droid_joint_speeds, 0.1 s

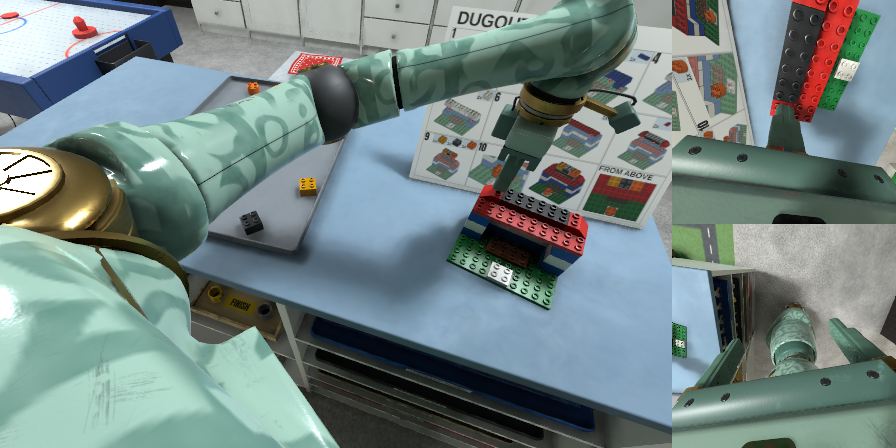R joints 156 75 -97 129 -113 149 -141, 339 -323 296, 0 0 -100, -63 -78 0, 110. L joints 92 24 -62 76 123 -137 25, 623 160 104, 0 0 -100, -96 -28 0, 0. Torso joints 178. Base. Head 50 51. Camera 191 58 444, 41 48 -78, 76 -65 0

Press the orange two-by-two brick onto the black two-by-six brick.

[-0.01, -0.01, 0.01, 0.00, 0.01, -0.01, 0.02, 0.00, -0.01, 0.38, -0.04, 0.42, 0.22, -0.02, 0.10, 1.00, 0.001, 0.000, 0.000, 0.00, 0.00, 0.00]
